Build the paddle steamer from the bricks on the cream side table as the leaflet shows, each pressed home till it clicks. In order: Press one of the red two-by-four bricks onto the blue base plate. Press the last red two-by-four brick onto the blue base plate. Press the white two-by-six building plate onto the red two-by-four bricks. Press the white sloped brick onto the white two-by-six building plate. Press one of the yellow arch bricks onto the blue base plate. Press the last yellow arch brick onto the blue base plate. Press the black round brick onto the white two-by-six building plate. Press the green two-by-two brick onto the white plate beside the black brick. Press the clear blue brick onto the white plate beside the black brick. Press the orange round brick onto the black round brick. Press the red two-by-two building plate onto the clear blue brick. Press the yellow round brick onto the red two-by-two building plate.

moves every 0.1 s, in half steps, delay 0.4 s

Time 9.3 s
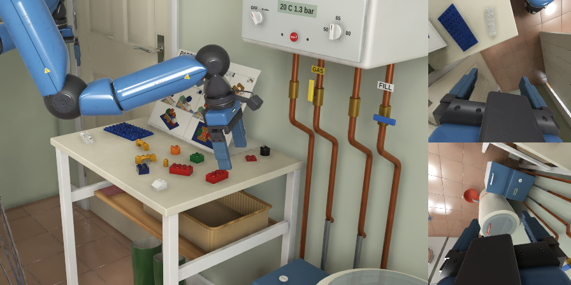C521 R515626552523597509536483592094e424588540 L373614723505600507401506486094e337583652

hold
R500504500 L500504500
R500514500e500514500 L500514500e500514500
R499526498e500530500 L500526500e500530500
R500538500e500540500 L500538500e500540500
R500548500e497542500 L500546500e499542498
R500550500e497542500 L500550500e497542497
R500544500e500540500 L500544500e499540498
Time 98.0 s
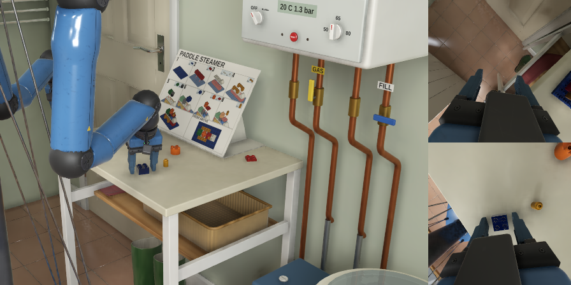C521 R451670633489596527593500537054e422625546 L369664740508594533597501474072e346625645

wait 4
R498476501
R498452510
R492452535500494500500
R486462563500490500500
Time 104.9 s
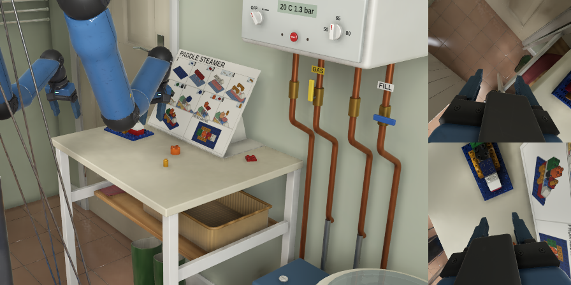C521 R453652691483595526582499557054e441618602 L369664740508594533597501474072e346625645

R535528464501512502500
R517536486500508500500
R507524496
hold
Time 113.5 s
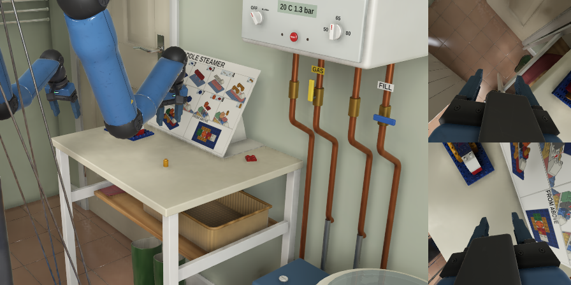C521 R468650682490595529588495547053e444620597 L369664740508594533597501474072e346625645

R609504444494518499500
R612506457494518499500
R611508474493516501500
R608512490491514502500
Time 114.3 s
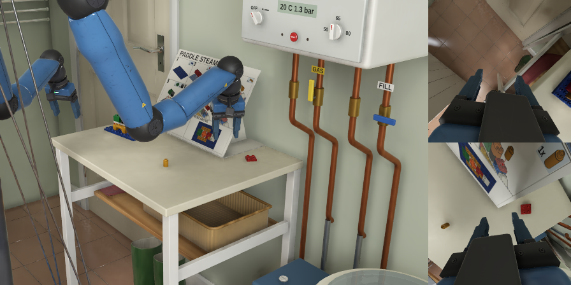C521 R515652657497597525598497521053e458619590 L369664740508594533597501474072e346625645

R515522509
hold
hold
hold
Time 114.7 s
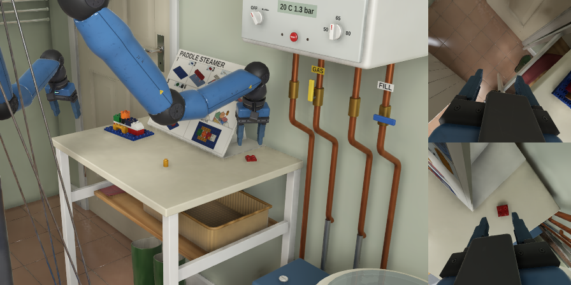C521 R532658660496598519599501515053e472610597 L369664740508594533597501474072e346625645

R500524503
R498546507
R499548508
R499538508
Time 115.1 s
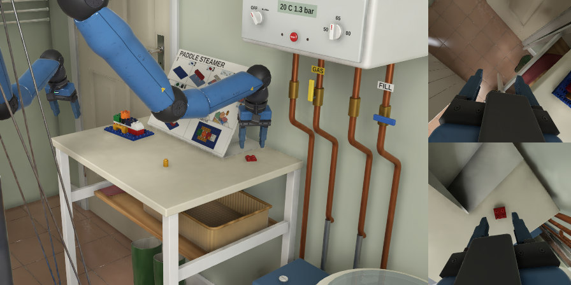C521 R533660661497598518599500515053e473608599 L369664740508594533597501474072e346625645

R498522504
hold
hold
R500500500502500499460
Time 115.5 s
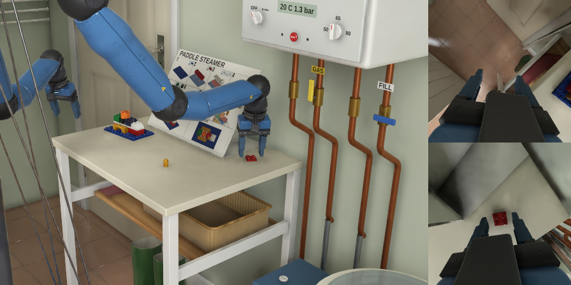C521 R533669662497598518599500515053e473608599 L369664740508594533597501474072e346625645

R500500500500500500460
R500500500500500500460
R500500500500500500460
R499500498500500500468
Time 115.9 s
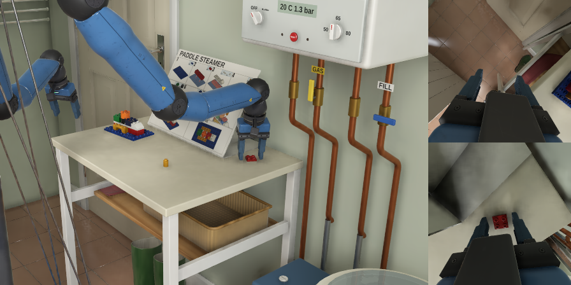C521 R532671663497598519599500515053e473608600 L369664740508594533597501474072e346625645

hold
hold
hold
hold
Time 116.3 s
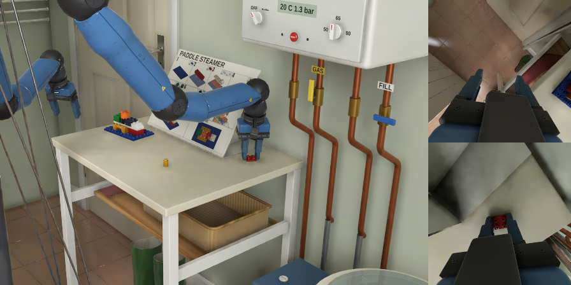C521 R532671663497598519599500515031e473608600 L369664740508594533597501474072e346625645

hold
R499476498
R495454494500498500500
R481450480502496499500
R462454466503492497500
R436462459505486496500
R413470463506480495500
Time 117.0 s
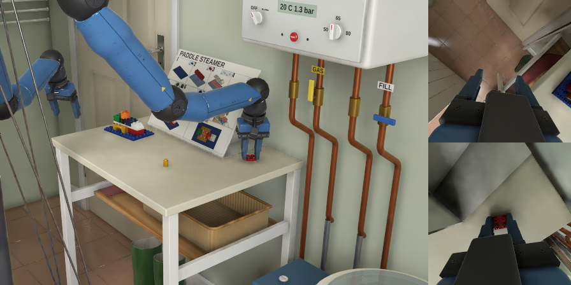C521 R532670662497598519599500515031e473608599 L369664740508594533597501474072e346625645

R395478485503478495500
R386484515503478495500
R385488542503478497500
R389490557502480499500
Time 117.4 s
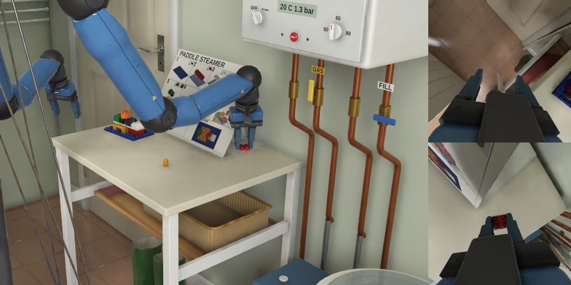C521 R524659656499598521598497521031e465615593 L369664740508594533597501474072e346625645

R395492567500480500500
R400492576500480500500
R404490578500482500500
R406490581498482501500
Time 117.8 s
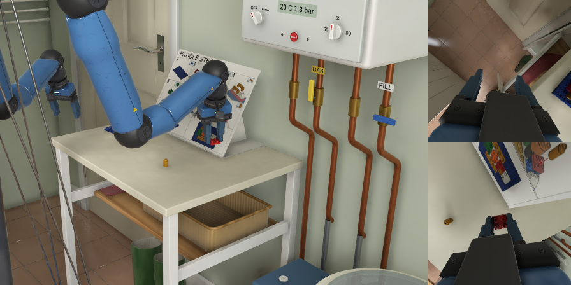C521 R500655658499597524593492536031e450622586 L369664740508594533597501474072e346625645

R406490584497482503500
R406488584497482503500
R409486585497482503500
R409484585497482503500
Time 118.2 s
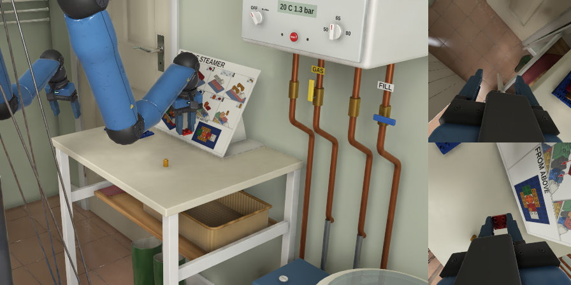C521 R477653674497597523587491549031e445621592 L369664740508594533597501474072e346625645

R410484583498482504500
R414486581497482505500
R421492574495484504500
R432498566497486503500
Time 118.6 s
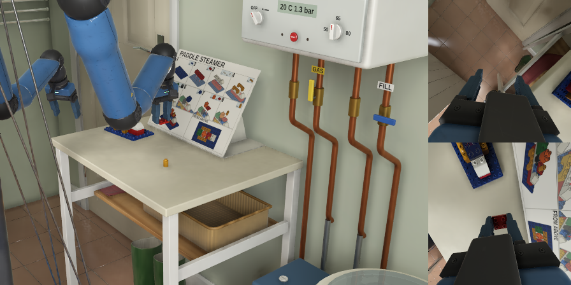C521 R457650692493598519579494561031e442615607 L369664740508594533597501474072e346625645

R450508546500490503500
R469516528500494503500
R486514514
hold
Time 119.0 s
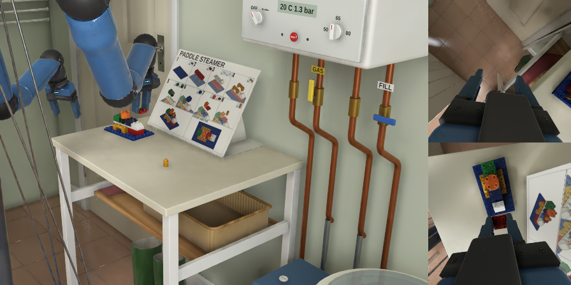C521 R438648710488598514570498571031e437605623 L369664740508594533597501474072e346625645

hold
hold
R502506499
R502514499
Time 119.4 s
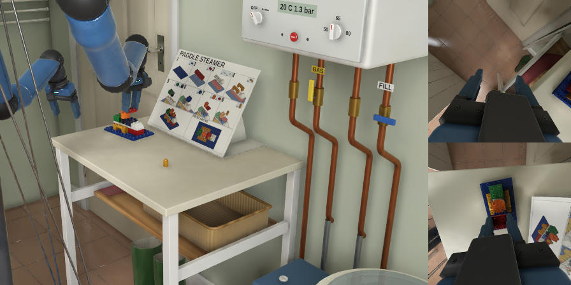C521 R430650717486598512566500575031e434598630 L369664740508594533597501474072e346625645

R502514499
R503512500
R500516500502500499500
R498520501
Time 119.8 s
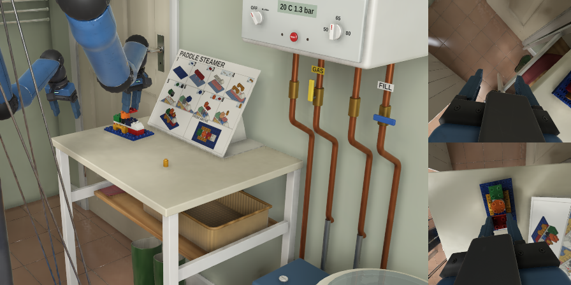C521 R430651717485598513566500575031e434598630 L369664740508594533597501474072e346625645

R497514500
R500502500
hold
hold
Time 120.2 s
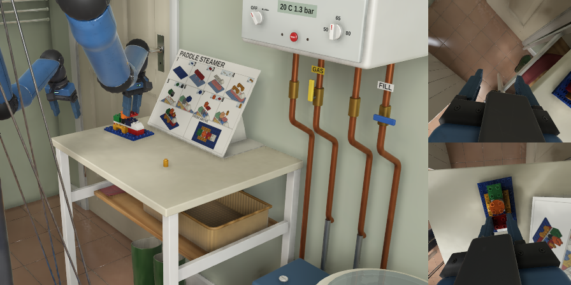C521 R430655717486598513566500575031e434598630 L369664740508594533597501474072e346625645

hold
R500502500
R498504501
R499510498
R500516497
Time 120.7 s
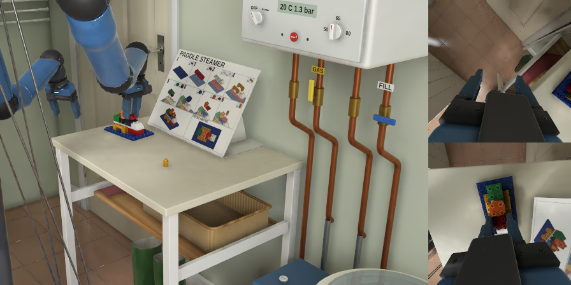C521 R430656717486598513566499575031e434598630 L369664740508594533597501474072e346625645

R501524494498500501500
R499532493
R500530490
hold
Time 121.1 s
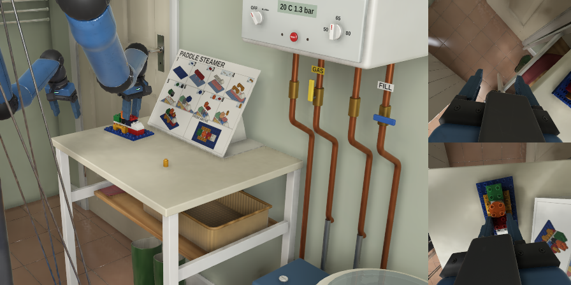C521 R430657717486598513566499575031e434598630 L369664740508594533597501474072e346625645

hold
hold
R499514496
R500502497497500500510
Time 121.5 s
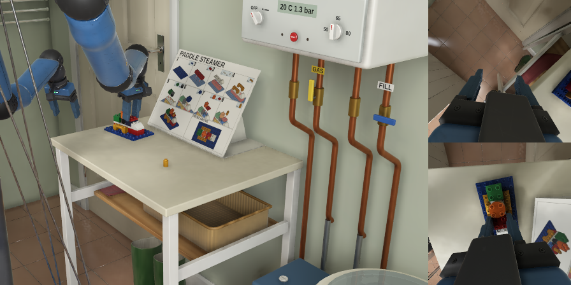C521 R430658717486598514566499575031e434598630 L369664740508594533597501474072e346625645

R499500498
hold
hold
hold
hold
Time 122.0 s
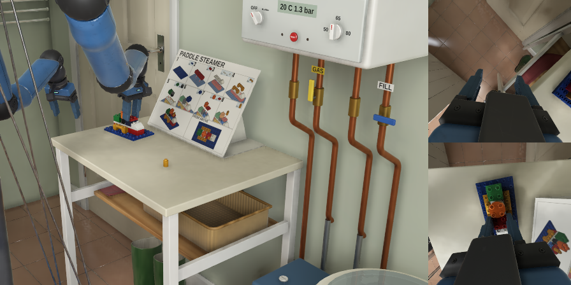C521 R430658717486598514566499575031e434599629 L369664740508594533597501474072e346625645

R502496499
R503476497
R505458491500504500491
R515462467499516498500
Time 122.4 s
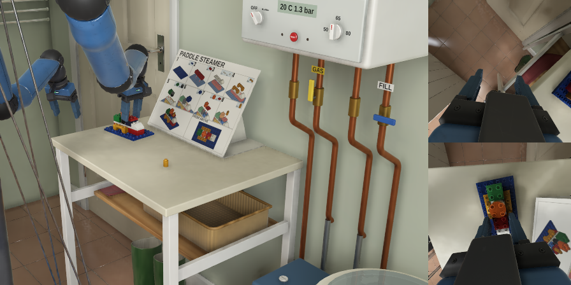C521 R430658717486598513566500575041e434598630 L369664740508594533597501474072e346625645

R526478443500528497500
R536494421503538497500
R545504407503546497500
R549510398502550499500
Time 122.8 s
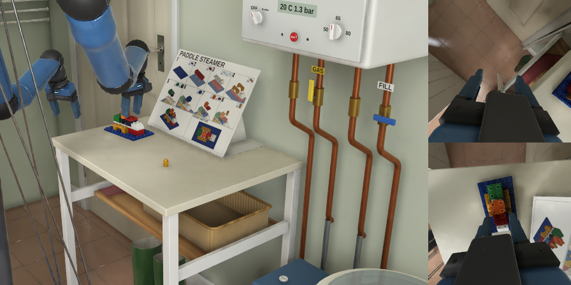C521 R431653716486598513567500574041e434599629 L369664740508594533597501474072e346625645

R549512396503552500500
R549510393504552499500
R547508392506552501500
R547506392506552501500
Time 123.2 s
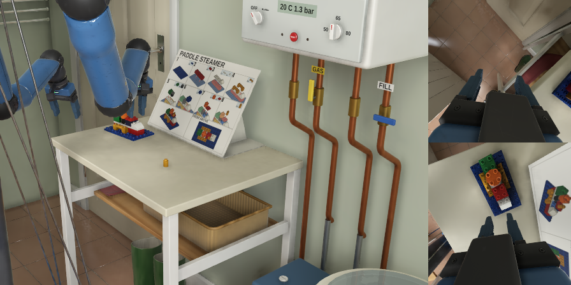C521 R438651700492598518585497552032e435613612 L369664740508594533597501474072e346625645

R547506392504552502500
R545506391505552503500
R544506392507550502500
R538508404506544501500
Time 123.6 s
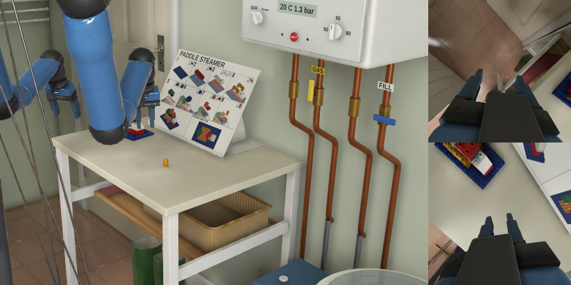C521 R449652677500597524599496515032e435623589 L369664740508594533597501474072e346625645

R532514419506538501500
R527526447503528500500
R518532475501516502500
R509522492500508500500
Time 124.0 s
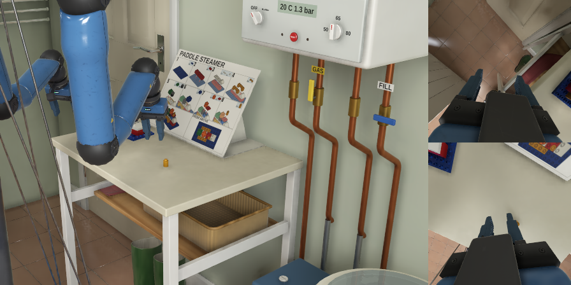C521 R459653653508596527597498476032e432627567 L369664740508594533597501474072e346625645

R503508497
hold
hold
R501512504
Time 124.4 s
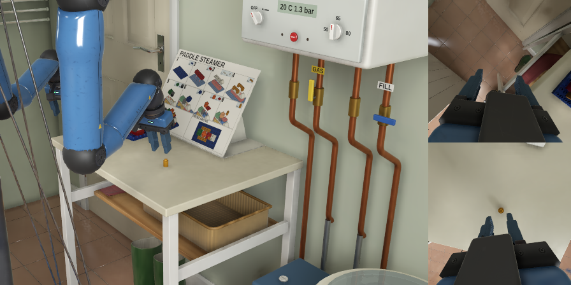C521 R465658641513595528590500456032e427627555 L369664740508594533597501474072e346625645

R504528507
R505536509
R505538509
R505532509
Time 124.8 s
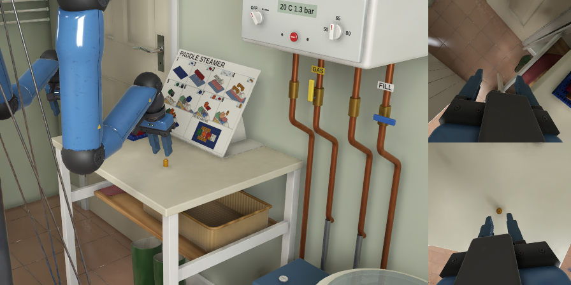C521 R465659641514595527589500455032e427627555 L369664740508594533597501474072e346625645

R505522506
R503512503
hold
hold
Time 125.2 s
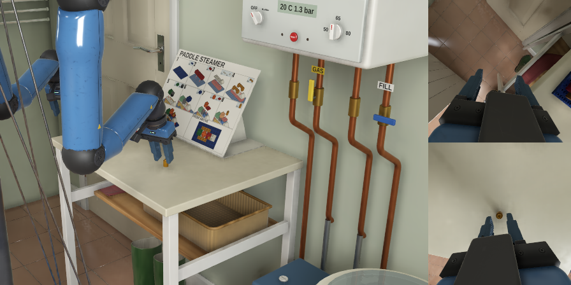C521 R466667643514595527589500455032e427627555 L369664740508594533597501474072e346625645

R499498498500500500468
hold
R500500500
hold
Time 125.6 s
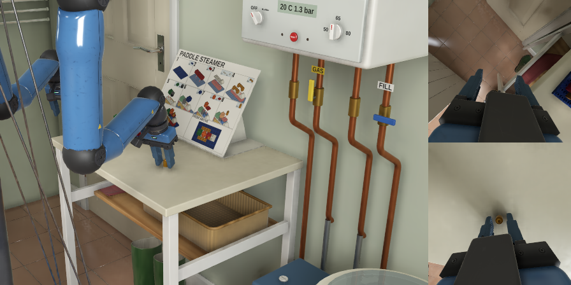C521 R467670644514595527589500455032e427627556 L369664740508594533597501474072e346625645

hold
hold
hold
hold
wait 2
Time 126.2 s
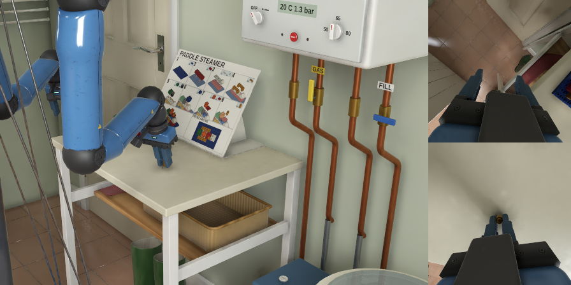C521 R467670644514595527589500455015e427627556 L369664740508594533597501474072e346625645

R498474501
R496450508
R486444537498496501500
R475448567498492501500
R466456592497490503500
R458466607498488504500
R452470612500488503500
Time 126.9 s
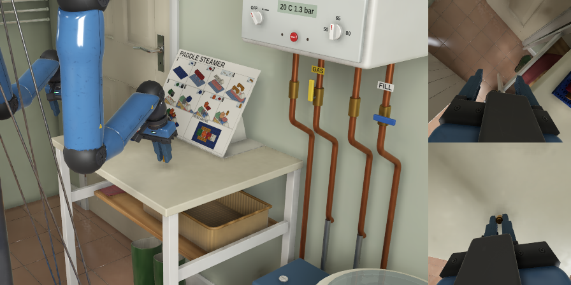C521 R466665645514595527589500455014e428627557 L369664740508594533597501474072e346625645

R448472610500488503500
R443474608501488502500
R439476606502488499500
R438478605503488497500
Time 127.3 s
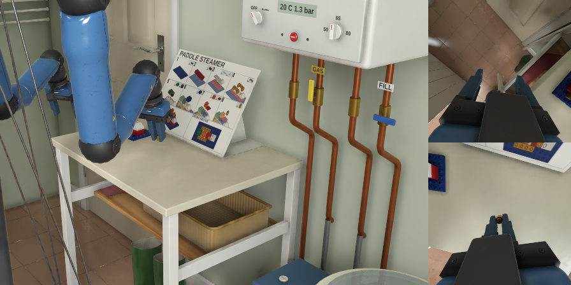C521 R461656660511596527592500461014e434626575 L369664740508594533597501474072e346625645

R440480603504488499500
R444488592503490500500
R451496579503492500500
R466510556504494499500
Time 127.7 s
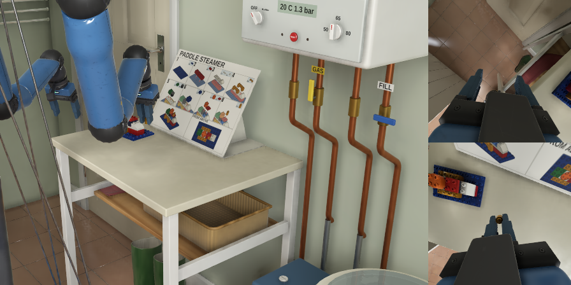C521 R447649688508596527595500470014e434621597 L369664740508594533597501474072e346625645

R480522532503496500500
R493518513
R498506504502498499500
hold
